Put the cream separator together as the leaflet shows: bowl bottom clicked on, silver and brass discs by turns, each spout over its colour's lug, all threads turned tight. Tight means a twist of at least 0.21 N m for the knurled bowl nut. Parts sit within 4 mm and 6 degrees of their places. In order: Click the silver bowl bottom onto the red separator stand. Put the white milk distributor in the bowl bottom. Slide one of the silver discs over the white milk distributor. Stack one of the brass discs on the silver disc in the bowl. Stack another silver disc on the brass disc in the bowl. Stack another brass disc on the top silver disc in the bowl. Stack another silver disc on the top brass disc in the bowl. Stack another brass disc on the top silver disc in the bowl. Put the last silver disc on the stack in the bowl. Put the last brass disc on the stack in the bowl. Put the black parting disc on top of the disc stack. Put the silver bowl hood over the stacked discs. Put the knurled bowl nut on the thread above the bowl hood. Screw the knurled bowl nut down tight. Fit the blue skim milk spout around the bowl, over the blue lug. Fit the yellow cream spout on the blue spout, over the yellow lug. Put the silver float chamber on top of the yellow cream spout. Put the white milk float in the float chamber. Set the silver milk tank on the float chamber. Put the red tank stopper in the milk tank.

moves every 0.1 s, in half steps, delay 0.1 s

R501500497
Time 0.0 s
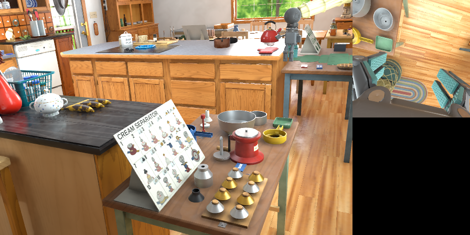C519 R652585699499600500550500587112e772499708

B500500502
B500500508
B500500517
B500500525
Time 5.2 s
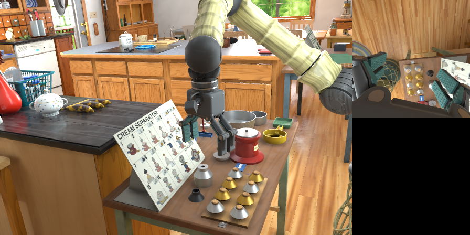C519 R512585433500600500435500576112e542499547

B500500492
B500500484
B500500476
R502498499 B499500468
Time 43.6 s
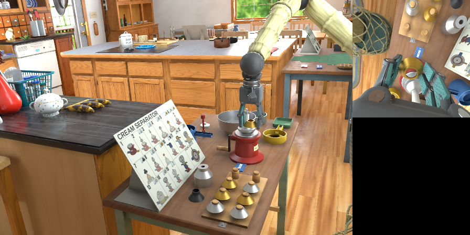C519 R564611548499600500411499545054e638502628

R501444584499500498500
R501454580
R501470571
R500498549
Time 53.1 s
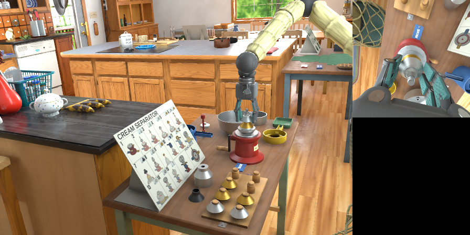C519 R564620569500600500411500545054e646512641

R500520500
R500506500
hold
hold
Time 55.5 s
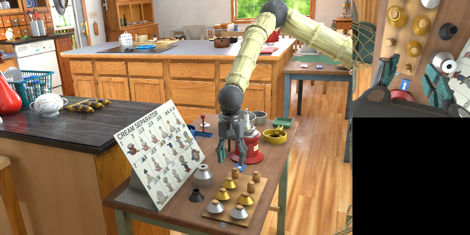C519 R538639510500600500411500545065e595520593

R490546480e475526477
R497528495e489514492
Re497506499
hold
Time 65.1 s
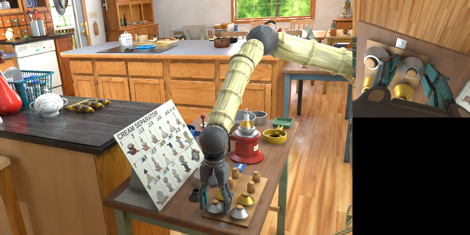C519 R519655471499600500410499545066e577538559

hold
hold
hold
hold
R500470500
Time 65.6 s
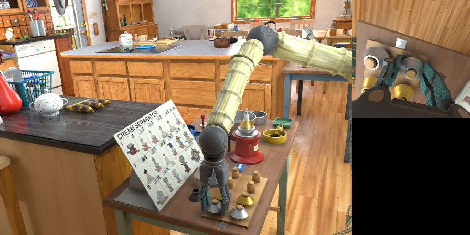C519 R519655471499600500410499545054e577538559

R502440504
R508420516e520456528
R516418532e527454545
R526428557e534450561
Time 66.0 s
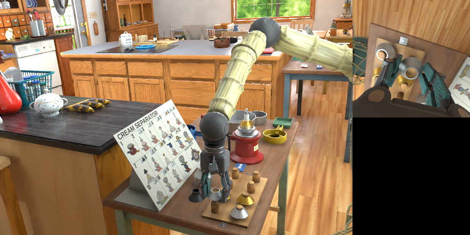C519 R520640475498600500410499545054e581529565

R534444574e539452574
R540454585e542456582
R540458590e545460583
R541460589e549464581
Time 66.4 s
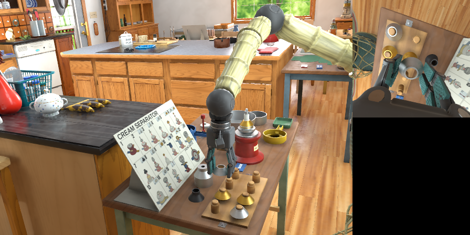C519 R528630492498600500410499545054e591519581

R541460589e553466581
R541460589e557470579
R541460591e560472577
R541462589e562476576
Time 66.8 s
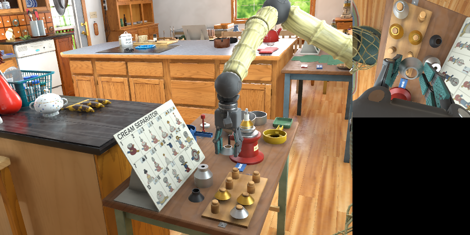C519 R537621511498600500410499545054e603512599

R541460589e566478575
R541460589e568480574
R540460590e571482572
R540460590e575486570
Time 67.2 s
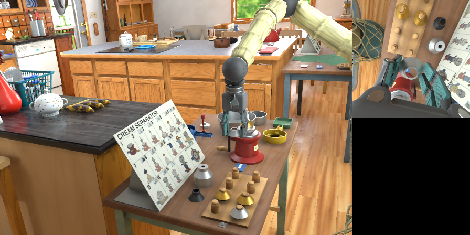C519 R546612530498600500411499545054e618507615

R541460589e578490568
R541460589e581492565
R541460589e582496562
R541460589e583498560
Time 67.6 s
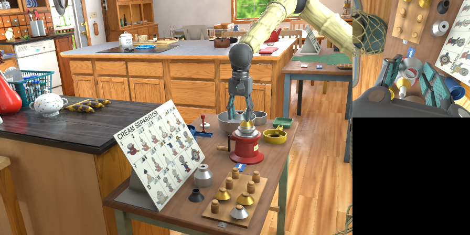C519 R555603549498600500410499545054e636505629

R540464590e583502555
R536482583e574510551
R533504571e557518543
R519524544
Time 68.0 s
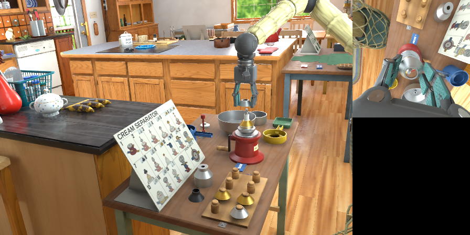C519 R563599566498600500411499545054e652507641

R507534519
R502524504
R500508500
hold
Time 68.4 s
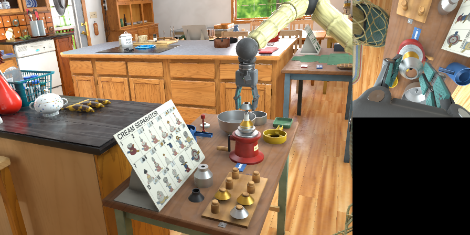C519 R564604569499600500410499545054e653509642

hold
R499518498
R500534500
R500544500e483520506
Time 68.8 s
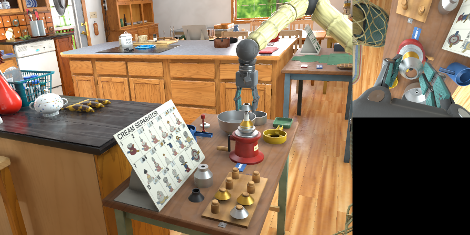C519 R564608569499600500410499545054e652510642

R502544499
R502546499
R501546497
R499542498
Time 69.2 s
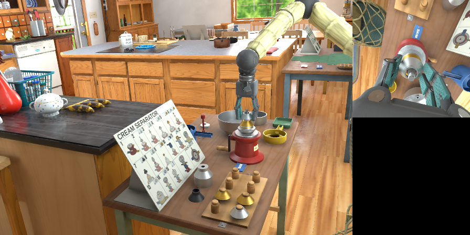C519 R564618569499600500410499545054e648514643

R498532501e488516504
R500516500
hold
hold
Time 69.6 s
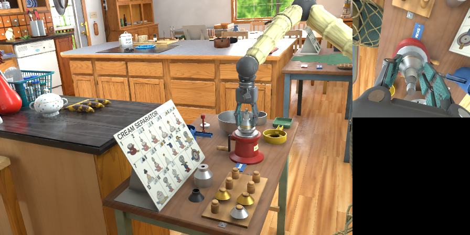C519 R564622569499600500410499545054e646516643

R500500500
R500500500500498500512
hold
hold
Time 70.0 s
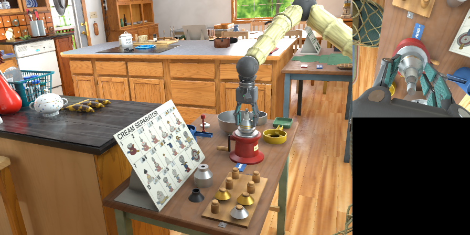C519 R564622569499600500410499544066e646516643

hold
R499496498
R496474491
R491454478
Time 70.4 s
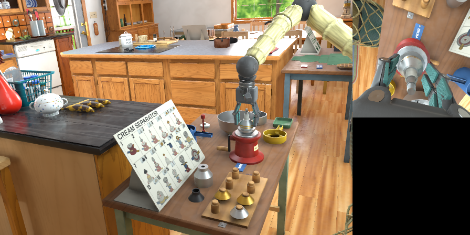C519 R564620568499600500410499544066e646515643

R476462447e466480468
R463486420e433486450
R456512406e413494436
R457522403e414498433
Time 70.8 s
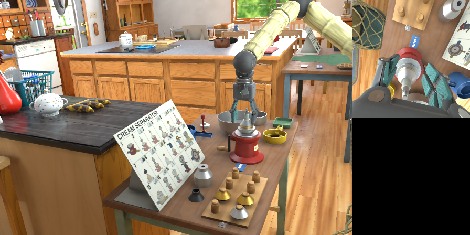C519 R557616553499600501410499544066e634511633

R459528404e415504431
R456530406e416508430
R456532406e418514429
R456532406e424516426
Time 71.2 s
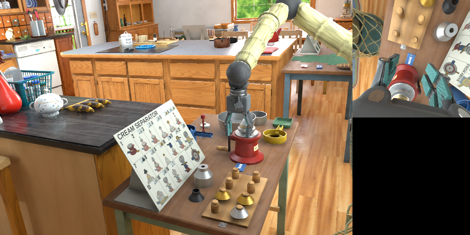C519 R548622533500600501410499544066e616512617

R458532405e427518424
R458532405e431522423
R457532408e434524421
R457534408e438528419
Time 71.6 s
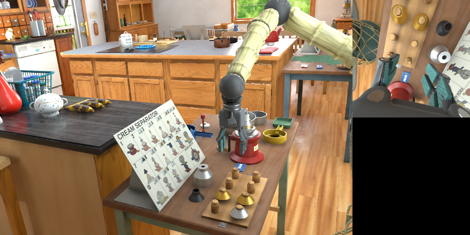C519 R539629513500600501410500544066e601517600

R459536407e440532418
R460542410e443536421
R464550422e450538426
R470554435e458542438
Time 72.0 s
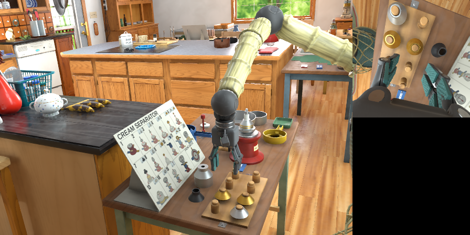C519 R530638494500600500410500544066e588524583

R480550459e471536459
R491542482e480526478
R498524496
hold
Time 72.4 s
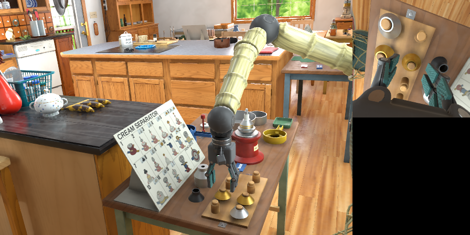C519 R527647488499600500410499544066e584530577

hold
R498500501
R498502501
R500510500500502500500
R500518500
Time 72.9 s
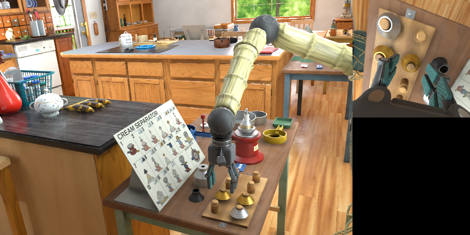C519 R527647488499600500410499544066e583531577

R500526500
R500530500
R500528500
R500522500e493516499
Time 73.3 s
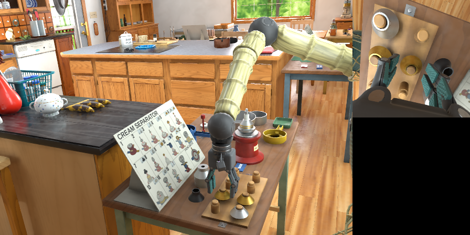C519 R527653488499600500410499545066e582533576

hold
R502504499
hold
R500500500500500500485
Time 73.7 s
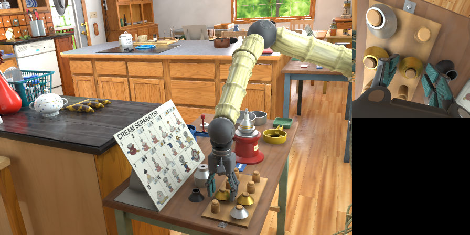C519 R527656488499600500410499545066e581535576

hold
hold
hold
hold
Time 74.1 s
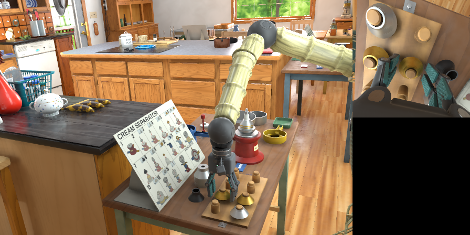C519 R527656488499600500411499545066e581535576

hold
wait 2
R502500499500500500496
hold
hold
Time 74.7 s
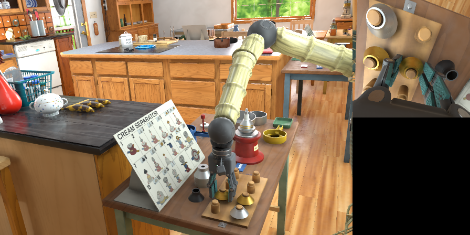C519 R527656488499600500411499545054e581535576

hold
R500468500
R501436502e517468512
R505412511e528456524
R510406524e535450534
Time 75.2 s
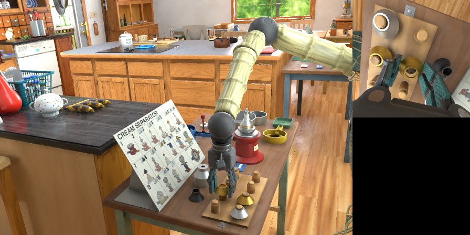C519 R528647489499600500410499545054e585528578

R519406544e543448550
R528416562e550450565
R535430576e556456573
R539440583e560462577
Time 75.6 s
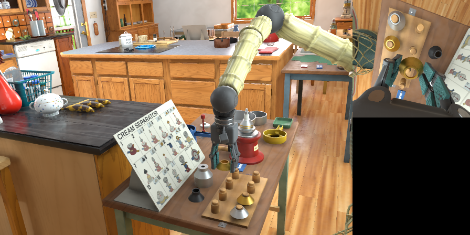C519 R532628499498600500411499545054e596517592

R541450589e563468578
R541456591e566472579
R541460593e567478578
R542458595e574480577
